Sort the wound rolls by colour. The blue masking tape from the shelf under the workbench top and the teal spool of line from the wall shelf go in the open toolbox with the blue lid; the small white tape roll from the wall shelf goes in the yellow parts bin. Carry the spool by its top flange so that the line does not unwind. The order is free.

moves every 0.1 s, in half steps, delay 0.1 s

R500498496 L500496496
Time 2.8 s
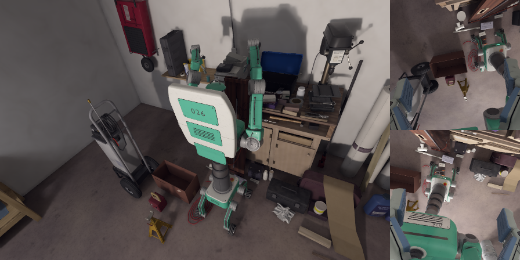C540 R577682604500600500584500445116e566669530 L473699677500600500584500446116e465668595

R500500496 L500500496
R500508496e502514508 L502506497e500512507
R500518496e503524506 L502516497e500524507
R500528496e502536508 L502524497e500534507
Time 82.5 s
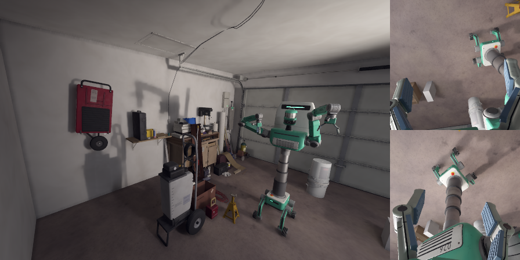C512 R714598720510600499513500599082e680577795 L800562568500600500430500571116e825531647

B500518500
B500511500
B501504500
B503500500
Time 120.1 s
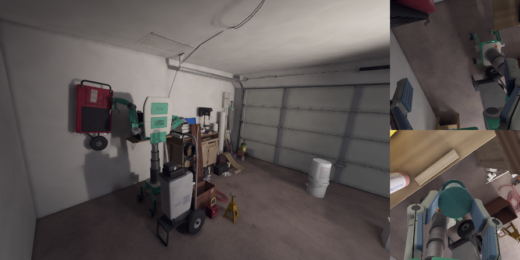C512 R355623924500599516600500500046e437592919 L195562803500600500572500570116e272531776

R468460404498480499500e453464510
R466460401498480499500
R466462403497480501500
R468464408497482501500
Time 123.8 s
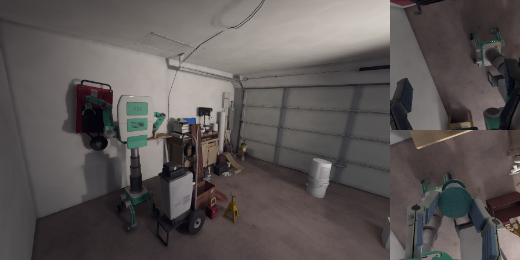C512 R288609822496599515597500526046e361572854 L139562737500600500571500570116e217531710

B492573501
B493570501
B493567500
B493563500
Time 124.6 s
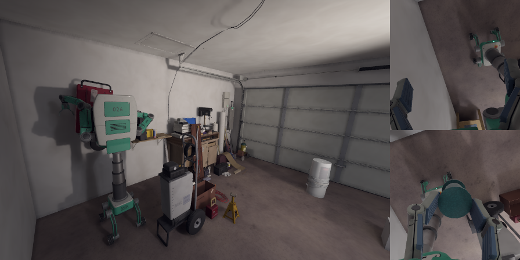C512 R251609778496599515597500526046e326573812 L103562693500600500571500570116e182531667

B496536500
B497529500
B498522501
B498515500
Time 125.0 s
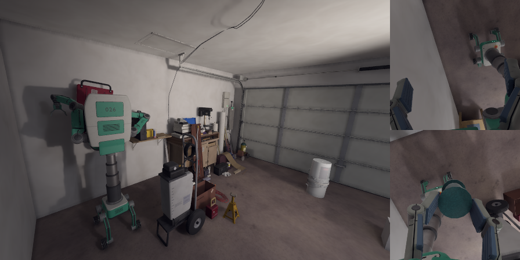C512 R241609766496599515597500526046e316573800 L093562680500600500571500570116e172531655

B499508500
B498503500
B495500500
B489500500
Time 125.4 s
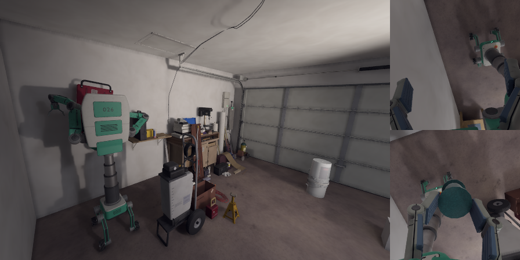C512 R239609763496599515597500526046e314573796 L091562677500600500571500570116e170531652

B482501500
B476503500
B470503500
B465503500
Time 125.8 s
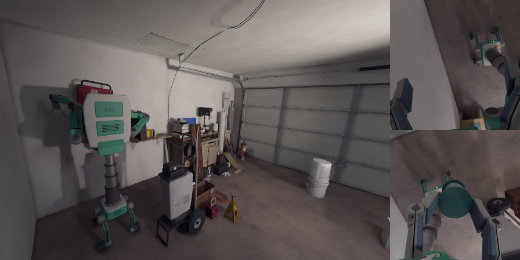C512 R244609759496599514597500526046e318573791 L096562674500600500571500570116e174531647

B460503500
B455503500
B450503500
B445503500
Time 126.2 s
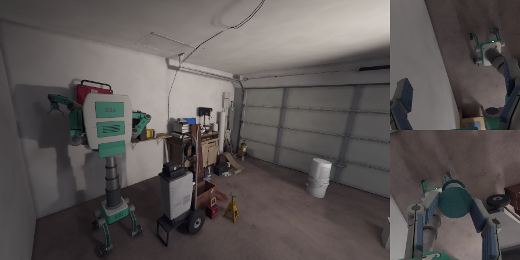C512 R253609746496599515597500526046e327573779 L105562660500600500571500570116e184531634

B441504500
B437505500
B434505501
B431505501
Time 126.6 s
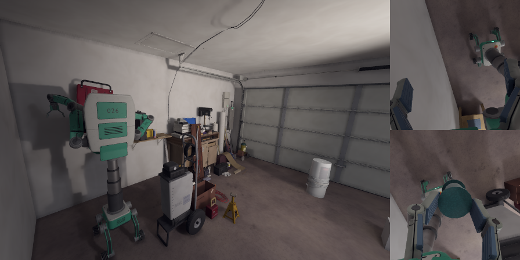C512 R270609728496599515597500526046e343573760 L122562642500600500571500570116e199531616

B429505500
R501496496 B427505500
B425505500
B423506500
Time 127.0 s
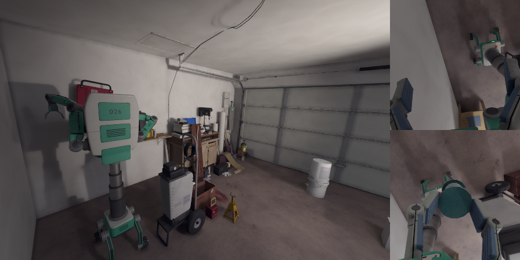C512 R288609705496599515596500526046e362573738 L140562619500600500571500570116e218531593

B423506500
B423506500
B423505500
B423505500
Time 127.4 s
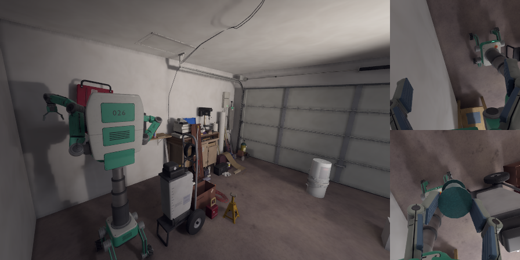C512 R309609680496599515596500526046e383573714 L161562595500600500571500570116e239531569

B424505501
B426506501
B428506500
B430505500
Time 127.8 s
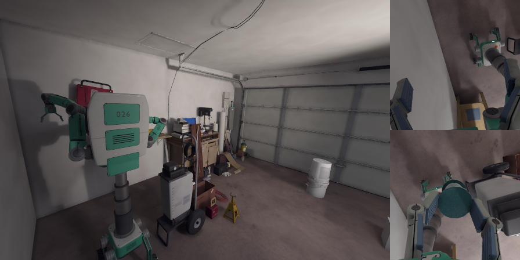C512 R329609656496599515596500526046e403573690 L182562570500600500571500570116e259531545

B433504500
B437504500
B441505500
B445504500
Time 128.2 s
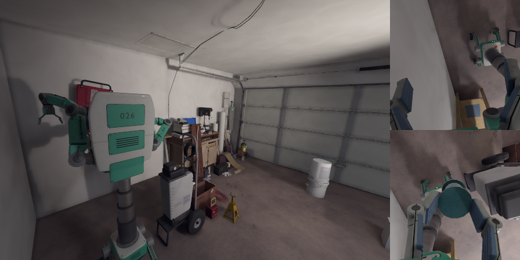C512 R347609635496599515596500526046e421573668 L200562549500600500571500570116e277531523

B449504500
B454503500
B459503500
B464502500
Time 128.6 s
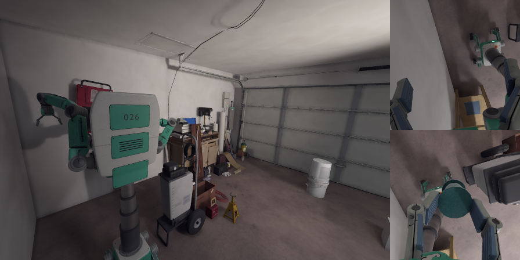C512 R361609618496599515596500526046e435573652 L214562532500600500571500570116e291531507

B469502501
B475502501
B481502500
B487501499
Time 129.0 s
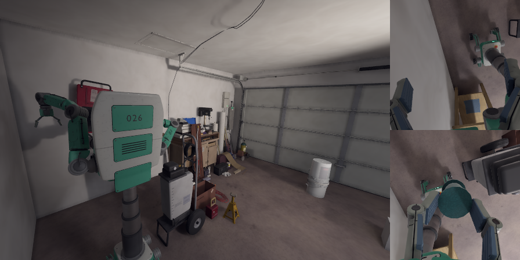C512 R370609608496599515596500527046e443573642 L222562522500600500571500571116e300531496

B493500500
B497500502
B496500505
B490501510
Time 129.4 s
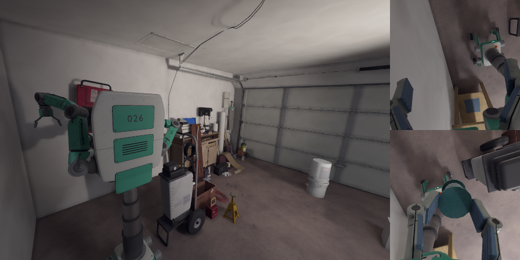C512 R372609605496599515596500527046e446573639 L225562519500600500571500571116e302531494

B484501516
B478501522
B473500527
B467500532
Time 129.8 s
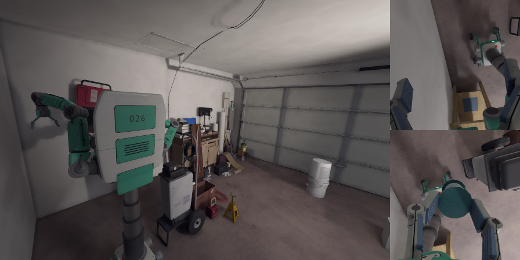C512 R372609601495599514595500531046e444573637 L228562508500600500568500574116e307531486

B462500538
B458500543
B453499548
B448499552
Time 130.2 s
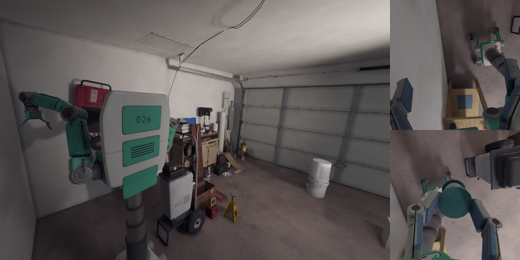C512 R372609589494599514591500541046e440573632 L239562482500600500560500580116e320531468

B444499556
B441499560
B437499564
B433498567
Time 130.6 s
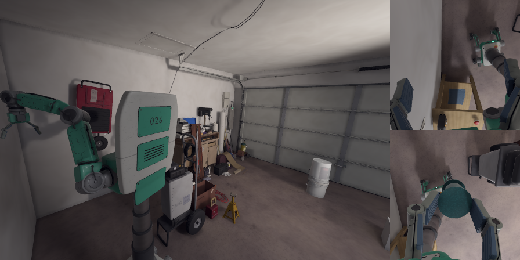C512 R375609571492599513584500555046e436573625 L261562444500600500546500589116e343531443

B431498570
B429498572
B427498574
B424497576
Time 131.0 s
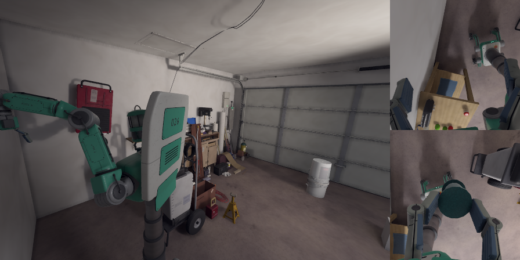C512 R383609549489599511571500570046e431573615 L296562402500600500527500596116e377531418

B423497578
B422497579
B422497579
B421497579
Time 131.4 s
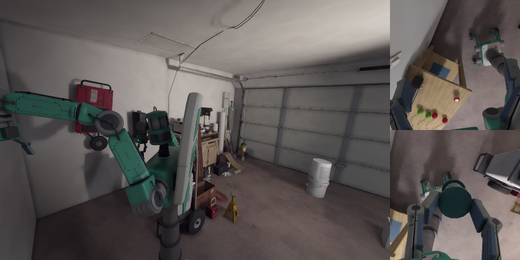C512 R397609527487599509554500584046e429573602 L345562365500600500505500600116e420531399

B422497579
B423497578
B424497577
B425498575
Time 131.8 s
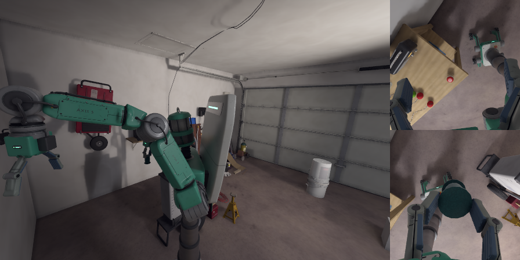C512 R415609509486599505533500594046e430573590 L402562339500600500483500598116e467531389

B428498573
B431498571
B433498568
B435498565
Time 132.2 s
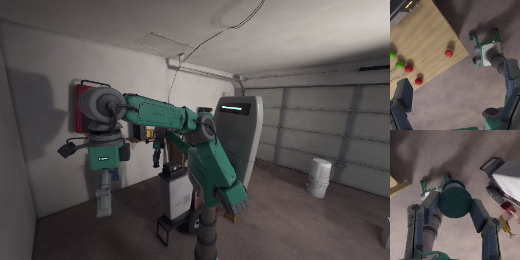C512 R436609497485599502513500599046e433573578 L459562327500600500462500593116e512531390

B439499562
B443499558
B447499553
B451499549
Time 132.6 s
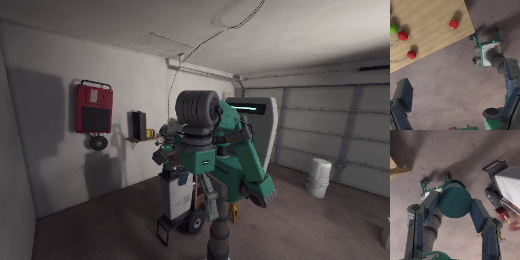C512 R455609490485599499495500600046e438573569 L508562327500600500446500584116e549531398

B456500545
B460500540
B465500535
B471500530
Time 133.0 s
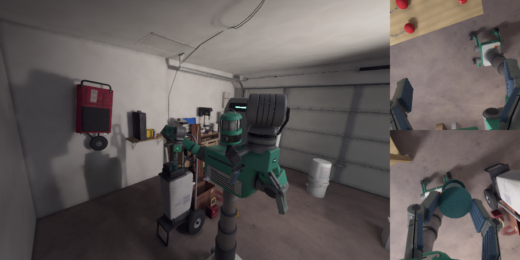C512 R470609487485599497481500598046e442573563 L544562333500600500435500576116e575531409

B477501524
B482501518
B487500513
B493500508
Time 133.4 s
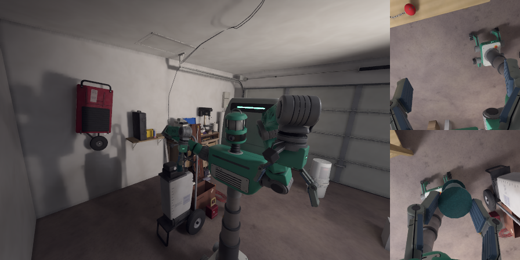C512 R478609487485599496474500597046e445573560 L563562338500600500430500571116e589531416

B497500503
B497500500
B493500499
B489500499
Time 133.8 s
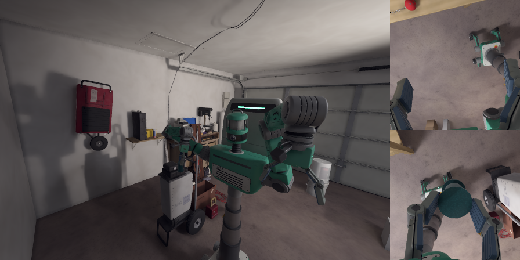C512 R480609486485599496473500596046e446573560 L566562339500600500429500570116e592531417

B485500500
B481500500
B477501500
B473501500
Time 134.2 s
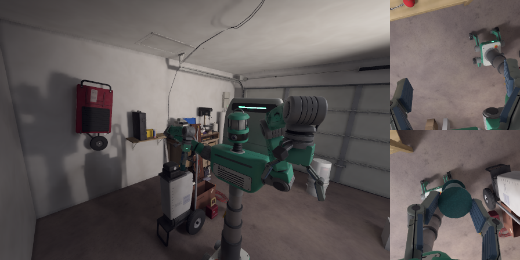C512 R484609491485599496473500596046e450573564 L571562344500600500429500571116e596531422

B470500500
B466500500
B462500500
B458501500
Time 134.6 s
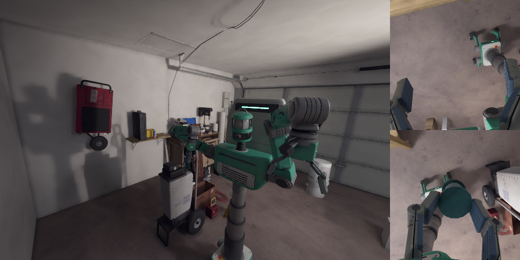C512 R493609499485599496473500596046e459573573 L579562352500600500429500571116e605531430

B455501500
B452501500
B449501500
B446501499
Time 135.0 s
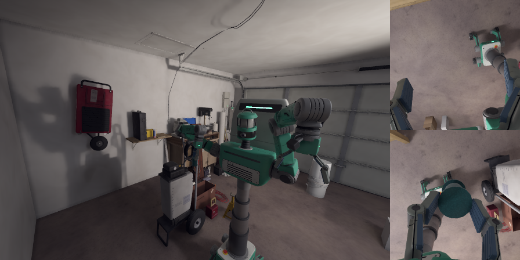C512 R506609512485599496473500596046e472573586 L593562365500600500429500571116e618531443

B443501499
B440501500
B438501500
B435501500
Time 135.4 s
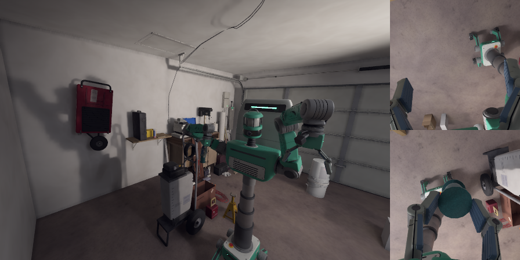C512 R523609528485599496473500596046e489573602 L609562381500600500429500571116e635531459

B433501500
B431501500
B429501500
B427501500
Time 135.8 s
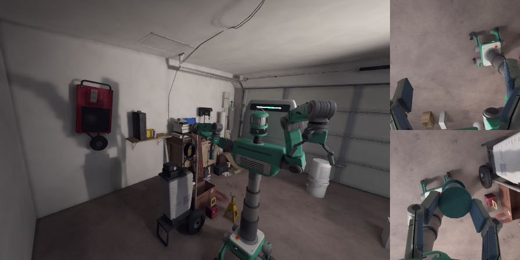C512 R543609547485599496473500596046e509573621 L629562400500600500429500571116e655531478

B425501500
B424501499
B423501499
B422501500
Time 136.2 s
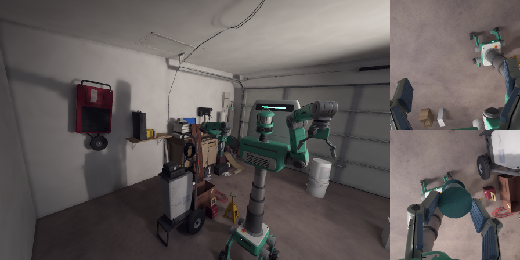C512 R565609569485599496473500596046e532573642 L651562421500600500429500571116e677531499

B421501500
B420501500
B420501500
B420501500
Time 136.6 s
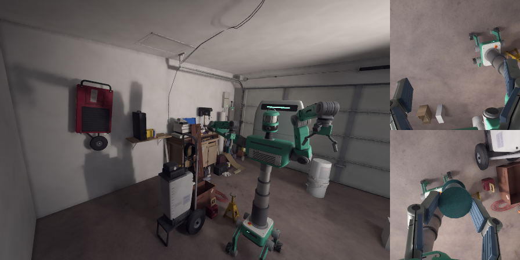C512 R588609592485599496473500596046e555573665 L675562444500600500429500571116e700531522

B420501500
B420502500
B420502500
B421501499
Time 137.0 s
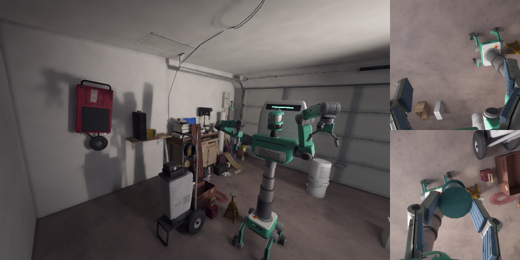C512 R612609615485599496473500596046e579573688 L699562467500600500429500571116e725531545

B422501499
B423501500
B424501500
B426501500
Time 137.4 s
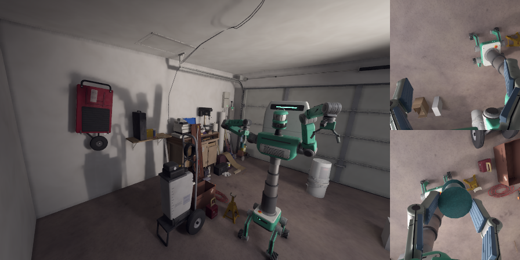C512 R636609637485599496473500596046e603573711 L722562490500600500429500571116e748531567

B427501500
B429501500
B431501500
B433501500
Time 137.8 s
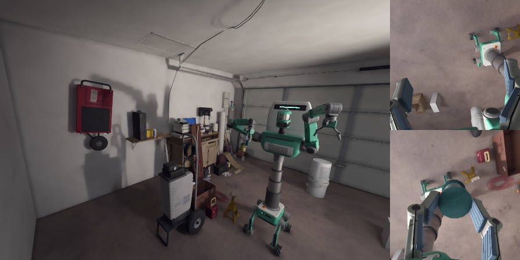C512 R658609658485599496473500596046e625573732 L745562511500600500429500571116e770531588

B435501500
B437501499
B440501499
B443501500
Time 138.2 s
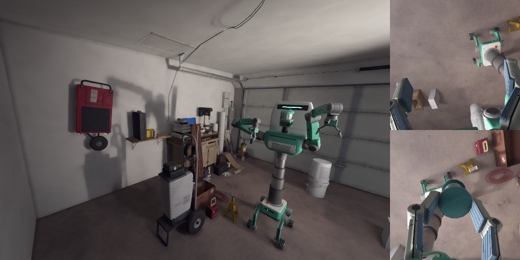C512 R678609677485599496474500596046e645573751 L764562530500600500429500571116e790531607

B446501500
B449501500
B452501500
B455501500
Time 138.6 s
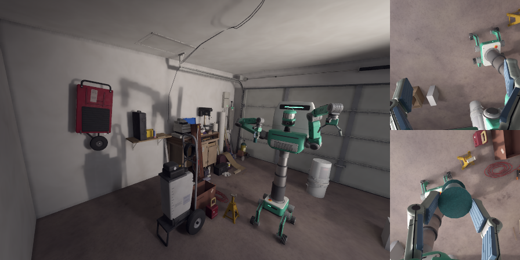C512 R695609693485599496474500596046e661573766 L781562545500600500430500571116e806531623

B459501500
B462500500
B466500500
B470500500
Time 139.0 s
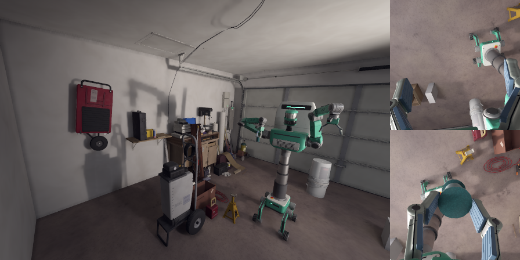C512 R707609705485599496474500596046e674573778 L794562557500600500430500571116e819531635

B474501500
B477500500
B481500500
B485500500
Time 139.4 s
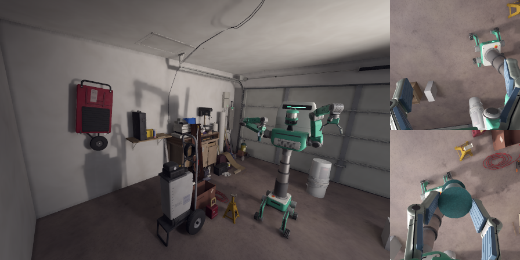C512 R715609713485599496474500596046e682573786 L801562565500600500430500571116e827531643

B489501500
B493500500
hold
B499497500
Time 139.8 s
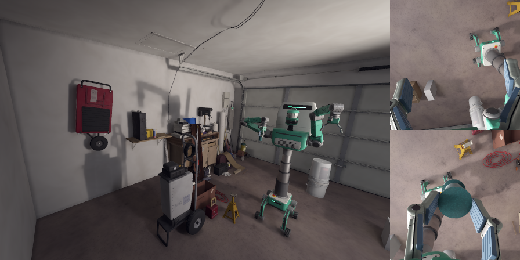C512 R719609716485599496474500596046e686573790 L805562569500600500430500571116e831531646

B500491500
B500483500
B501475500
B501468500
